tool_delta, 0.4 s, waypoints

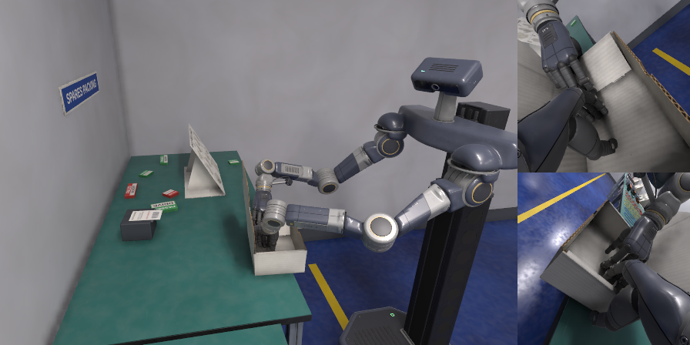R 27 699 1158, -14 99 -9, 9 -8 -99, 59, tips 15 17 125, 21 91 125, 4 92 125, -13 83 122, -28 73 109. L 46 715 1038, -1 100 0, 22 1 -98, 44, tips 15 -17 124, 21 -76 126, 4 -75 125, -13 -77 122, -28 -79 109. Base. Camera 1552, 0 38 93, 100 -1 0

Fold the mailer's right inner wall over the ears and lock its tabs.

R501491508508501499496t499505500i501500500m500501500r499500500l500501500 L501501509499500500499t500499501i500501499m500499500r500500500l500500500 B500500500
